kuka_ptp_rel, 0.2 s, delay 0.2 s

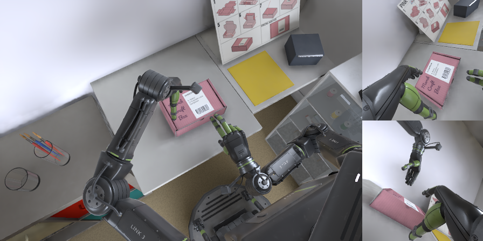R joints 30 24 -92 127 -66 -99 78, 381 -32 89, 84 -3 -54, 54 -1 84, 96, tips 15 -12 123, 24 105 125, 6 106 126, -10 40 66, -21 39 59. L joints 79 28 -65 90 76 -84 24, 515 58 164, -24 3 -97, -78 58 21, 96, tips 16 12 123, 22 -106 124, 4 -106 125, -13 -107 122, -28 -104 102. Torso joints 388. Base. Camera 176 209 903, 34 -17 -92, -49 -87 -2

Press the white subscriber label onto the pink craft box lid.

END
